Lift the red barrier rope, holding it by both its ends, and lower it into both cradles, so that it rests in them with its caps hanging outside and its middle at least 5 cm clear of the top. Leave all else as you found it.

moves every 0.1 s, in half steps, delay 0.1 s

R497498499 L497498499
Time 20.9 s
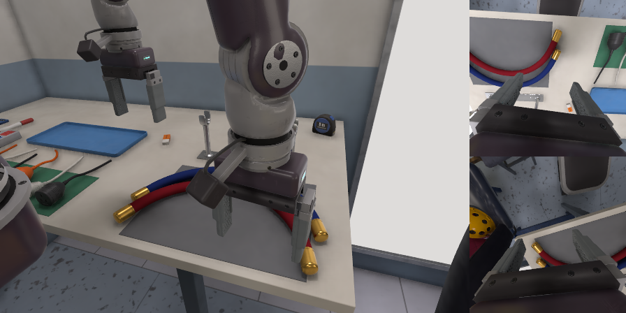C530 R509570311500600500410500544094e485447300 L453549379500600500410500544094e408445352

R506490506502496496500 L493498493502502496500
R520478513505490490500 L486498481505506492500
R532466520507486481500 L478496471507508489500
R540458527508482479500 L472496466508510486500
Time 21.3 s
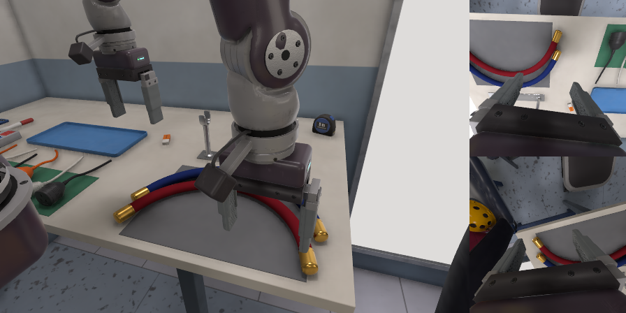C530 R513567313505600503408504540094e483446300 L451549376504600503411502546094e406443350

R545454531510480478500 L471496464509512485500
R548452532509480476500 L472498463509512485500
R548454532506480475500 L475498464509512485500
R543456532507482477500 L474496466508512486500
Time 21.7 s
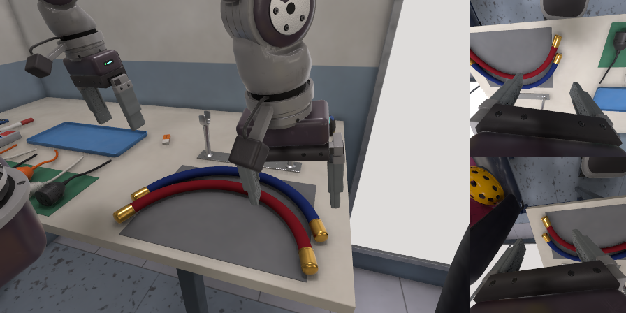C530 R524556321524597511405520525094e477441298 L445548367518598510417510555094e398436343

R536462527506484480500 L477496470506510487500
R530468522506488482500 L479498473507508489500
R523476514503492486500 L484498482505506492500
R515482509501494490500 L489498486501506494500
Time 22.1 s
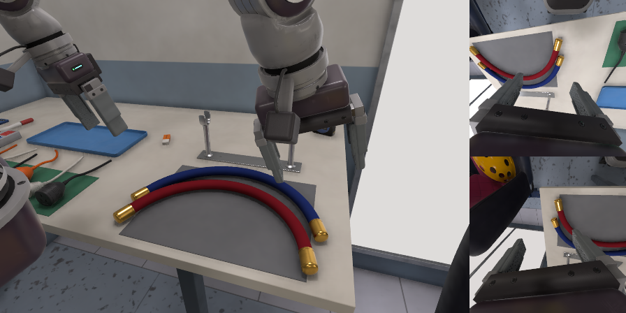C530 R531550326533593517406531517094e475440297 L441548362526596513422513561094e394434340

R509488506501496494500 L495500491501504497500
R502494503
L497498499
hold
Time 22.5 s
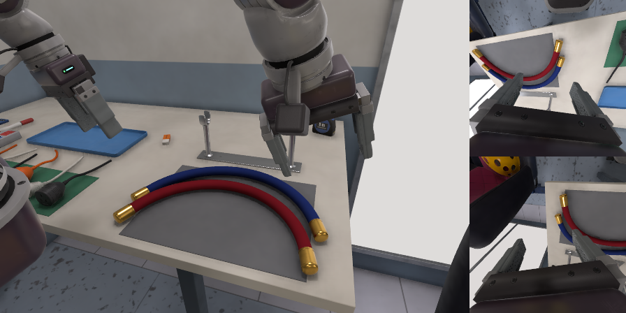C530 R533548327536591518407534515094e475439297 L440548361528595513423514563094e393433339

hold
hold
hold
R494496499 L496498498
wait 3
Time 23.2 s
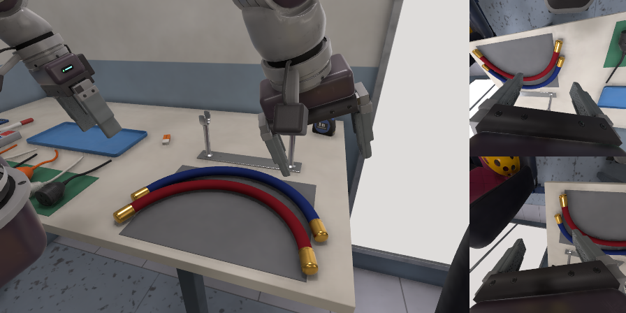C530 R533548327536591518407534515094e474439297 L440548361528595513423514563094e392433338

R497500499 L497500499
R497508499e499510498 L497508499e500508500
R497520499e499524498 L497520499e500522500
R500532500e499536498 L498534501e500536500
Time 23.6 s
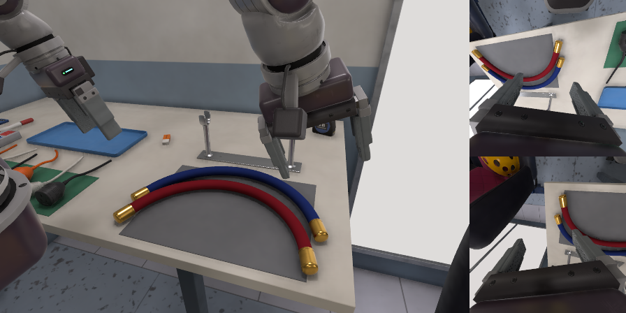C530 R532550327536591518407534515094e474442297 L440550361528595513423514563094e392435339

R500544500e503544501 L498544501e504544502
R497550499e507546503 L497550499e507548503
R497548499e504546502 L497550499e506546501
R497542499e500544500 L499542498e502544499
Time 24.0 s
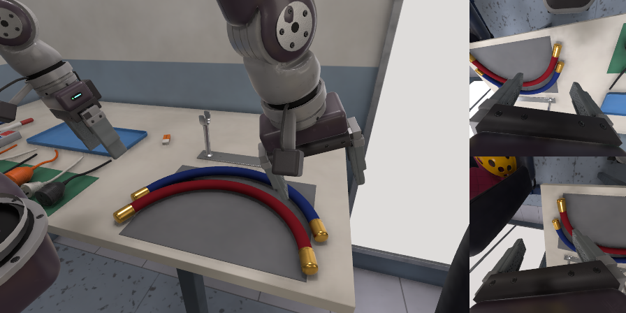C530 R533560327536591518407534515094e475449297 L440560361528595513423514563094e393443339

R497540499e500542500 L497540499e500542500
R497538499e500540500 L497538499e500540500
R497540499e500540500 L497540499e500542500
R497538499e499540498 L497538499e499540498
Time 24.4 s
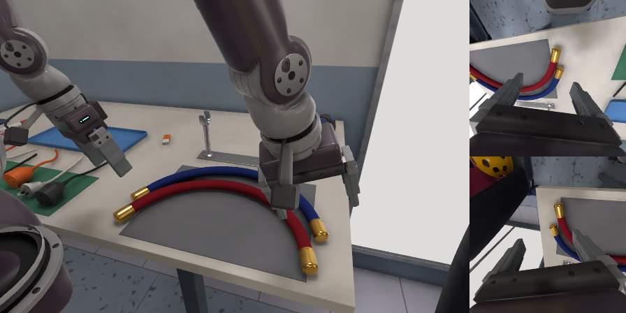C530 R533569327536591518407534515094e475458297 L440569361528595513423514563094e394452339

R497538499e499540498 L497538499e499540498
R497536499e497540499 L497538499e499540498
R497526499e492534495 L498530501e492536495
R497512499e492522495 L498514501e490522495
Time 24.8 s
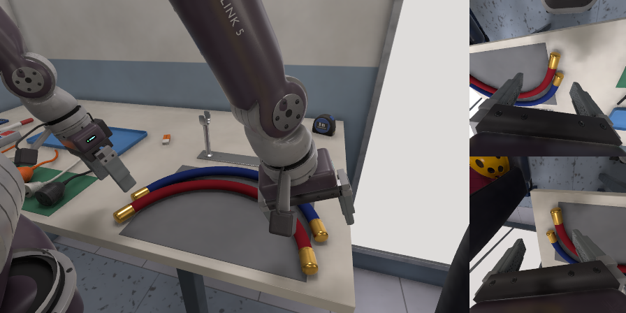C530 R532578327536591518407534515094e475467297 L440578361528595513423514563094e393461339

R497502499
hold
hold
hold
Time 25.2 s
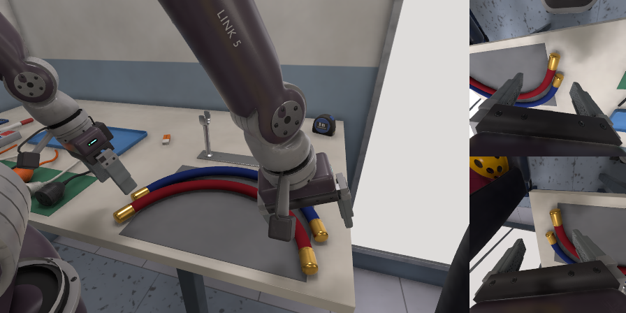C530 R532578327536591518407534515094e474470297 L440579361528595513423514562094e392464338

R499502498500500500462 L499502498500500500462
R497512499495498508500 L496512498497500507500
R496524498490498518500 L495524496494500513500
R498534497485496526500 L498532497491500520500
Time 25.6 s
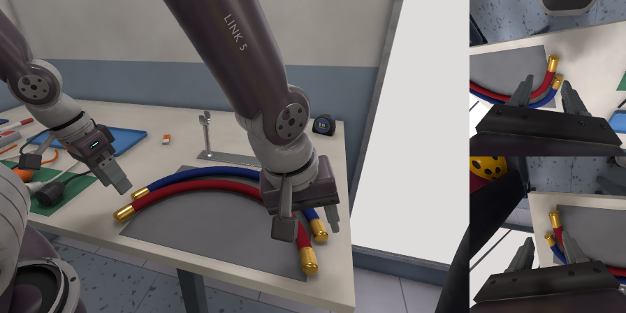C530 R532580326532593516406530513056e476471297 L440580361525596511423513562056e393465339

R498540497483496529500 L498538497489500523500
R498542497483496529500 L495542496489500523500
R497544495485496528500 L494542494490500522500
R497544495489498523500 L495542496492500517500
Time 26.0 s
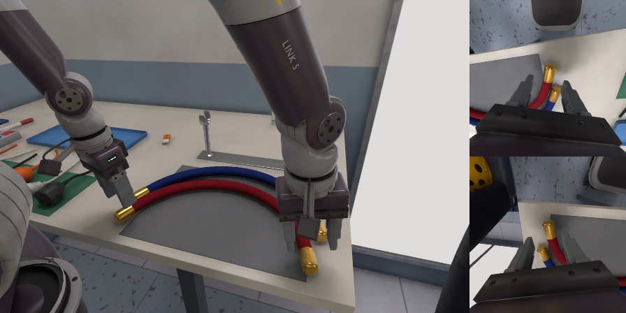C530 R532590326510599505401510508056e486476303 L439589360508600504421504562056e403470343

R496542498491498515500 L496544498495500510500
R497536499 L494538499
R497528499 L496530498499500503500
R497514499 L497514499500500500500
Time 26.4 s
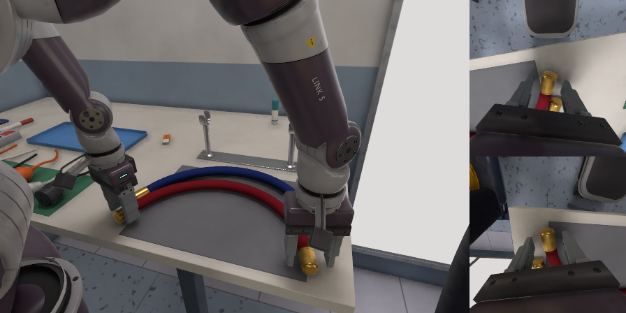C530 R532599325500600500400500507056e494484307 L439598360500600500421500562056e411478346

R497504499500500500500
hold
R497496499500500500460 L497500499500500500460
R499496498502500499460 L499500498500500500460
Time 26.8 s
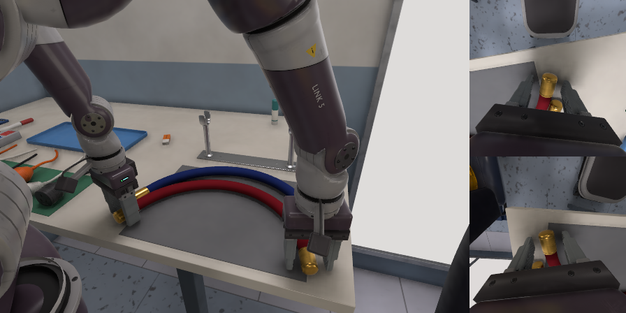C530 R532600325500600500400500507051e495486307 L439600360500600500421500562051e412479347

R499498498502500499465 L499498498500500500465
hold
hold
hold
R498488501500498500500 L497488502501506497500
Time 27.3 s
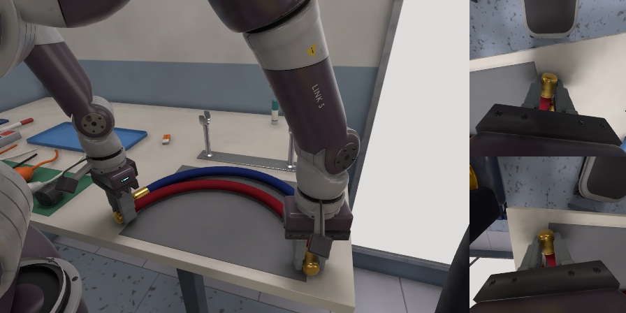C530 R532600325500600500400500507027e495486307 L439600359500600500421500562026e412479347

R499476503501496497500 L496478505501512497500
R503462505501492494500 L497464507502518496500
R507454507503490493500 L496454509504524495500
R513442513505486492500 L496442517506530494500
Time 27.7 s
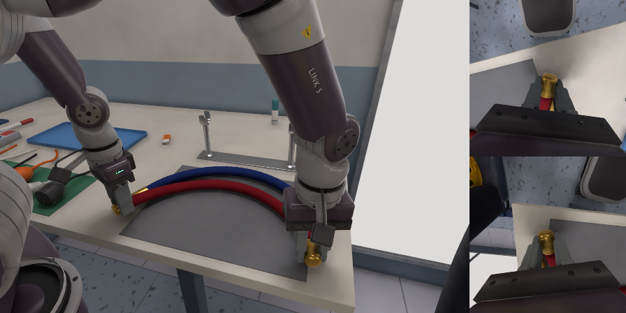C530 R533595326503600501400503502027e493483306 L439594361503600501428501570026e409476346

R516430518505482490500 L497432525507534493500
R520424525506482487500 L496426535508536490500
R526420534507480484500 L496422543510536489500
R534418543507478481500 L495420553514534489500
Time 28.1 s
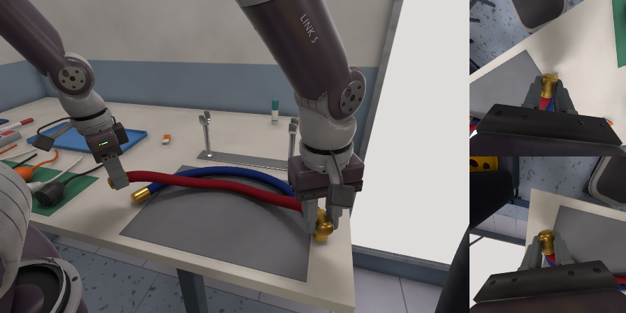C530 R537580331511599506401512490027e487476304 L439579367510599505449501586026e398468344

R540418550508478479500 L497420563519532488500
R547418560510476475500 L498420577521528489500
R549422568512476474500 L498422588524524490500
R552430576514478473500 L500430594526520489500
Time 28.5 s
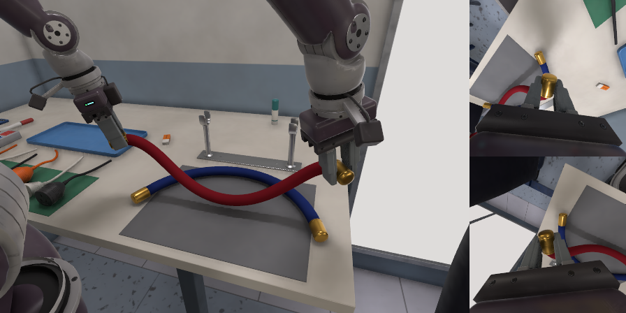C530 R547563343526595515408529474027e482471304 L438562382520597515469492595026e386461342

R555438586514478470500 L502440602529516489500
R556452590513480471500 L505452610529510489500
R556464595514482473500 L508464612529506489500
R551478598515484474500 L513478612525502491500
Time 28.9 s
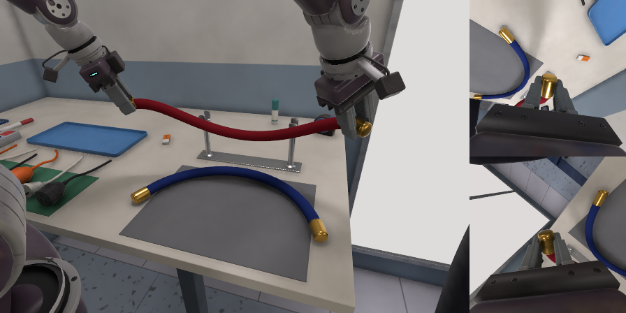C530 R560551362541587528421549463027e483472308 L440551404530590530479476595026e382460344

R545486595515488479500 L516488605523498491500
R535494584513490483500 L516494591518496491500
R526498569510492486500 L514498572514494492500
R516500549508494490500 L510500550509496495500
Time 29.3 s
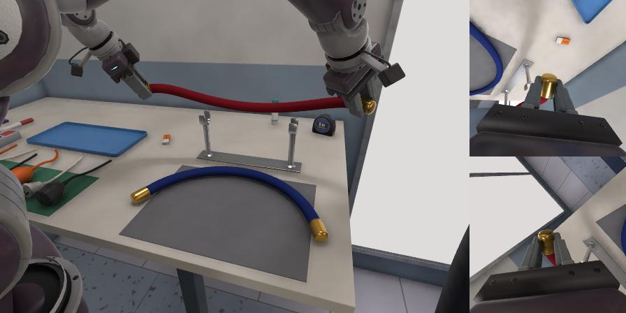C530 R569549381549578539432562461027e489479316 L444549425535584542477464590026e385464353

R509500530506496494500 L507500534507496496500
R504498514 L502498518
hold
R497496499502502499500
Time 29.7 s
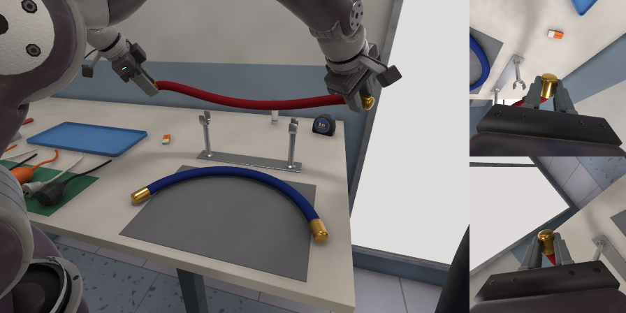C530 R571550388551575542435566461027e491484320 L445549432536581546474461588026e388467357

L499498498500500500500
hold
L497498499
hold
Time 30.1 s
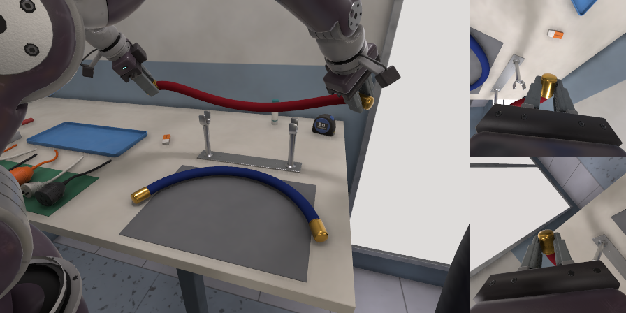C530 R571550388551575542435566462027e491484320 L445549432536581546474461589026e388467358

hold
hold
hold
hold
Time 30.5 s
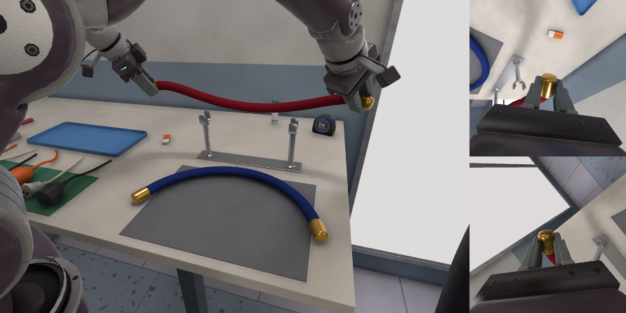C530 R571550388551575542435566462027e491484320 L445549432536581546474461589026e388467358

hold
hold
hold
hold
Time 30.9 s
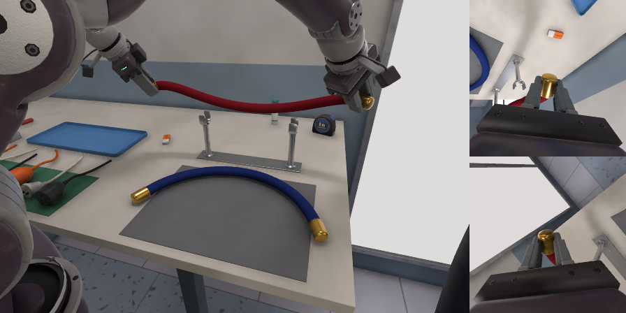C530 R571550388551575542435566462027e491484320 L445549432536581546474461589026e388467358

hold
hold
hold
hold
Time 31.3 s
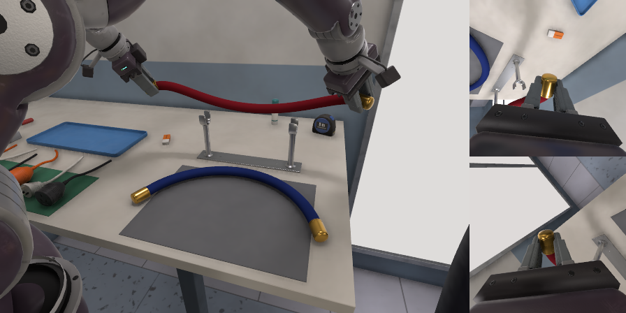C530 R571550388551575542435566462027e491484320 L445549432536581546474461589026e388467358

hold
hold
hold
hold
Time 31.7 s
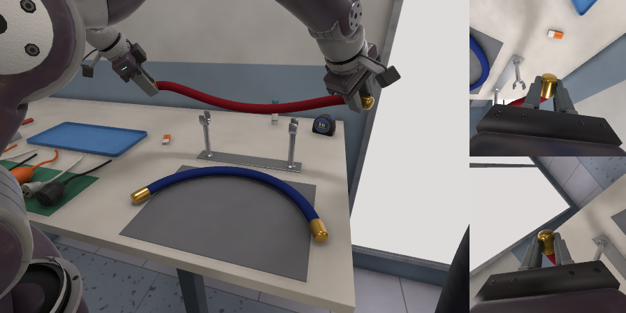C530 R571550388551575542435566462027e491484320 L445549432536581546474461589026e388467358

hold
hold
hold
hold
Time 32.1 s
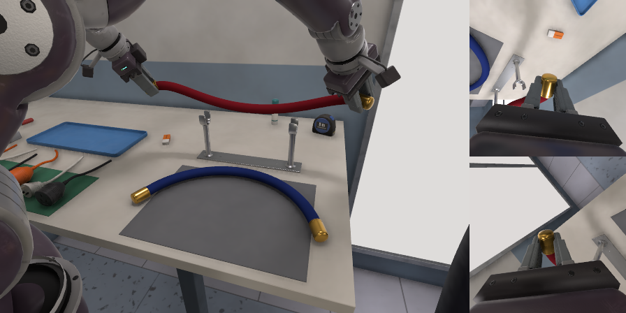C530 R571550388551575542435566462027e491484320 L445549432536581546474461589026e388467358

hold
hold
hold
hold
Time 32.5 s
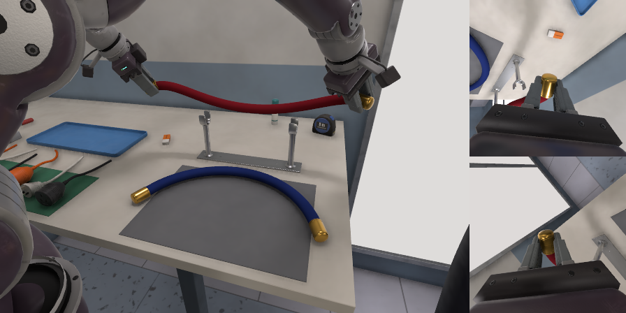C530 R571550388551575542435566462027e491484320 L445549432536581546474461589026e388467358

hold
R496512498 L497512499
R495528496502498499500 L496530500
R496536498 L496540500
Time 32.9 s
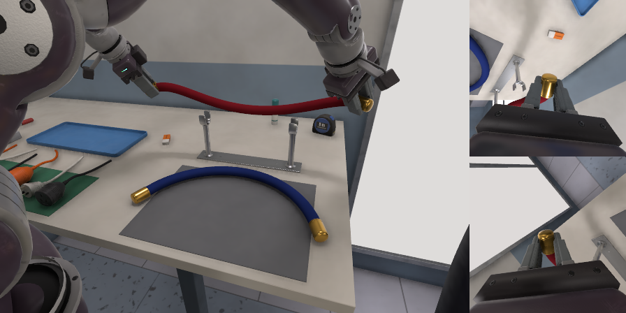C530 R571552388551575543435566462027e491484320 L445551432536581546474461589026e388467358

R498540497 L497542499
R496546498501502502500 L497544499497498499500
R496550498502504503500 L496550498494494499500
R497556499503508505500 L496556498492490498500
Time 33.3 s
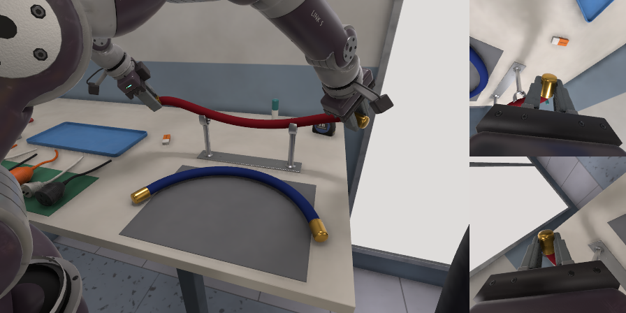C530 R571563387550575543434566463027e494489322 L445563432535582545472464589026e392472363

R497560499504510507500 L498562497487486498500
R492566503505512511500 L501566497485484498500
R489570509506514513500 L506570494485482498500
R488568515506512513500 L512568493485482498500
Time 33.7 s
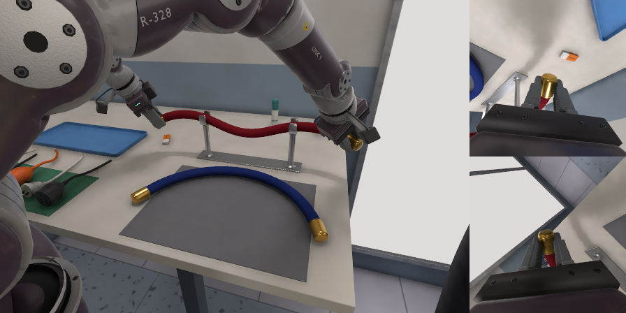C530 R570576388549577541427562470027e496494324 L446576432531586540463472589026e396478368

R484564517506512513500 L515564493486482497500
R483550515506510510500 L512552493488486496500
R486536511504508507500 L510538494492490495500
R491516505502504503500 L504518495496494498500
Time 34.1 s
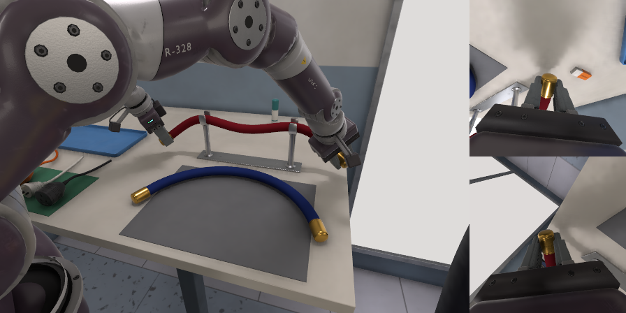C530 R568590392545579541420556479027e498503329 L449589431529589535452482586026e401487373

R496504500
hold
hold
hold
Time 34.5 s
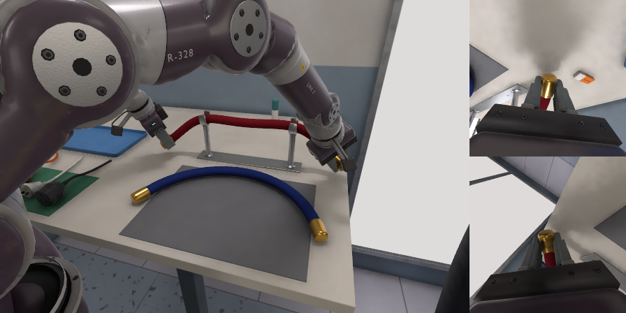C530 R567591392545580541419556480027e499505330 L450591430529590534450483585026e403489373

hold
hold
R499494498
hold
hold
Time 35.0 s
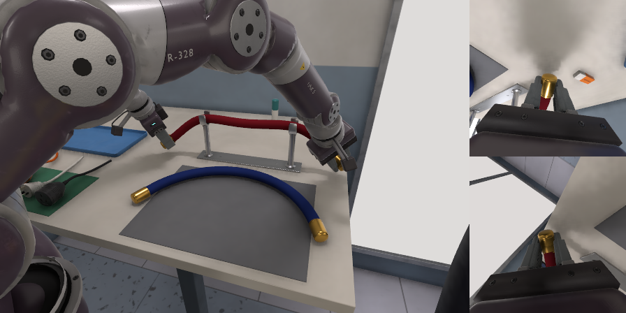C530 R567591392545580541419556480027e499505330 L450591430528590534451483585026e403489373

hold
R497498499500500500526 L499498498500500500526
hold
hold
hold
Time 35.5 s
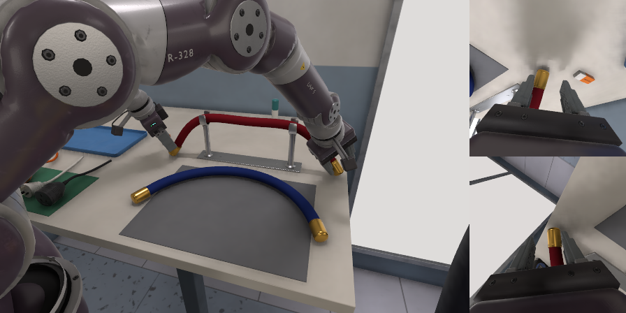C530 R567591392545580541419555480053e499505330 L450591430528590534451483585052e403489373

R494488494501502502500 L494488494
R484470486502504503500 L490470487499498498500
R476452473504508502500 L485450476498496497500
R470436462508512505500 L482434464498494497500
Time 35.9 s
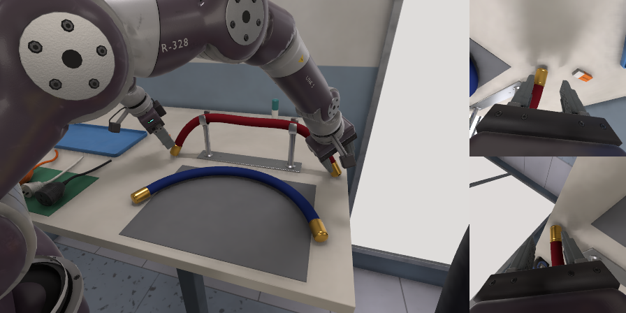C530 R565586390545580541418555484053e496499327 L448585428529589534449484585052e400484370

R465426456508518509500 L486424455497492495500
R468420452509522511500 L491420447494490494500
R471420450512526511500 L495420442492492495500
R476422449512528511500 L497422438492492495500
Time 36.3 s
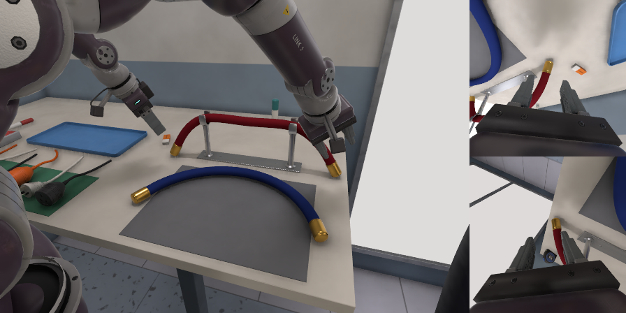C530 R558569380546579540413550501053e488483319 L446568417531589533443489582052e393471359

R479430454510526513500 L502432442494494494500
R483442461509522511500 L503446451495494496500
R488458470507518507500 L503462463493496497500
R492470479505512504500 L503474475
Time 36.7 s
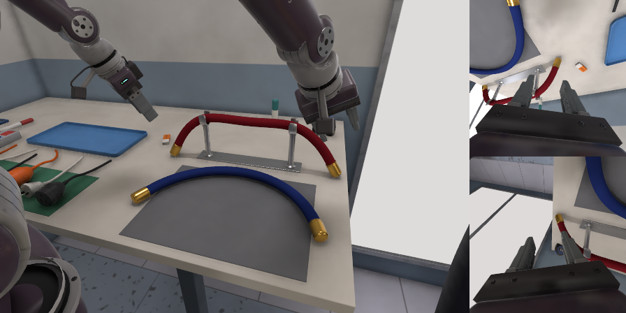C530 R555558372547579539412543518053e483476313 L446557407532589532440493579052e389465351

R495480489502508503500 L502484485
L499492494
R499496498
hold
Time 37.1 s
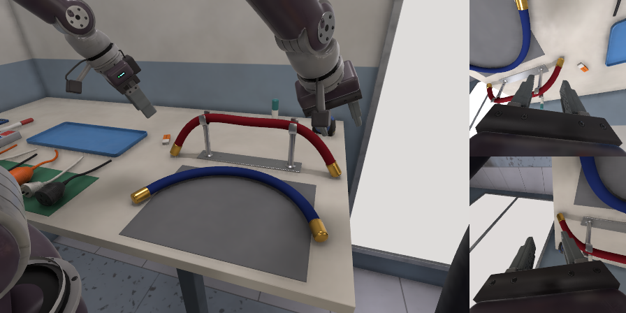C530 R554555370547580538412541523053e481473310 L447555405532590531440495580052e387463348

hold
hold
hold
L499498498
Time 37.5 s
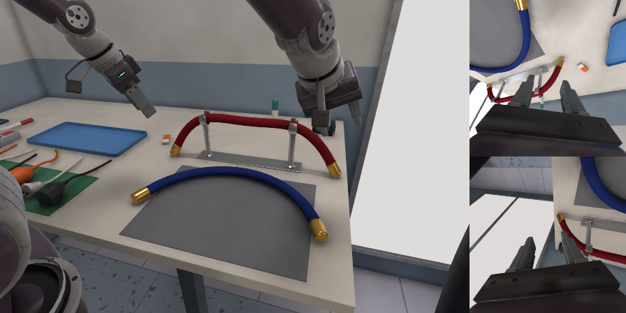C530 R554555370547580538412541523053e481473310 L447555405532590530440495580052e387463348

hold
hold
hold
hold
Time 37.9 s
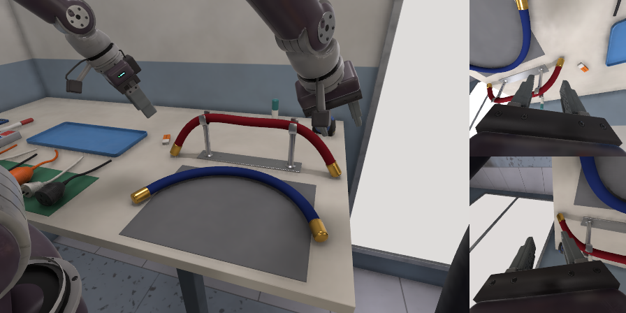C530 R554555370547580538412541523053e481473310 L447555405532590530440495580052e387463348

done
